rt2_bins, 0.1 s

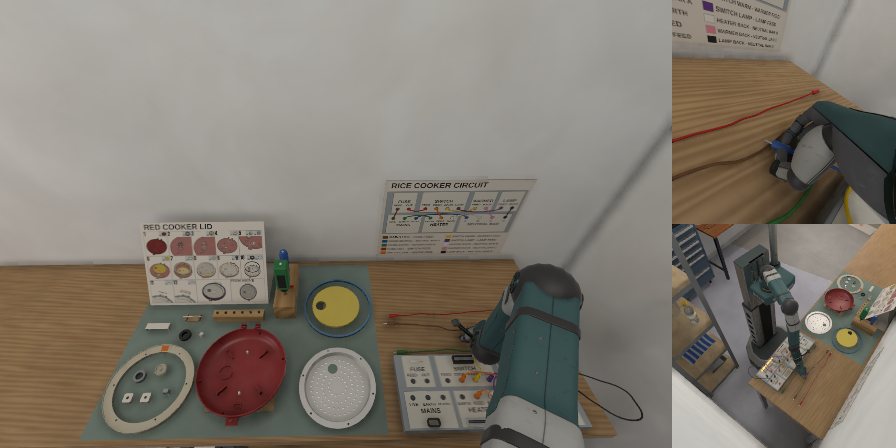R 597 -195 -1, 32 25 -91, 62 -78 0, 1, tips 18 34 106, 19 57 108, 7 43 69. Base. Camera 24 182 959, 74 8 -66, 10 -99 0

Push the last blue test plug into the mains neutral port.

0 128 128 128 132 123 123 255 128 128 128 128 128 128 128 128 128 128 128 128
